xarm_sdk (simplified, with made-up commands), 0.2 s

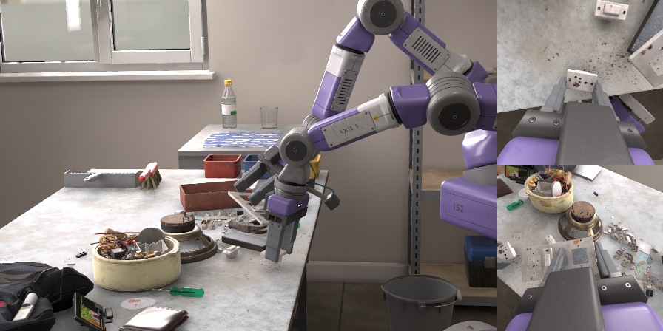R 532 -387 116, 83 -10 -55, 4 -97 24, 54. L 568 -188 41, 14 -15 -98, -85 -53 -4, 50. Camera 1349 1157 572, -46 -86 -22, -88 48 -3
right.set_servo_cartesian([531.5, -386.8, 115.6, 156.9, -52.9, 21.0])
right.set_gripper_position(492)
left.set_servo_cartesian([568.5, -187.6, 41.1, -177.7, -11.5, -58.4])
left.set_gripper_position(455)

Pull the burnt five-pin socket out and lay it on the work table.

right.set_servo_cartesian([531.4, -386.8, 115.7, 157.0, -53.0, 20.9])
right.set_gripper_position(362)
left.set_servo_cartesian([568.7, -187.7, 30.4, -177.5, -11.6, -58.5])
left.set_gripper_position(326)
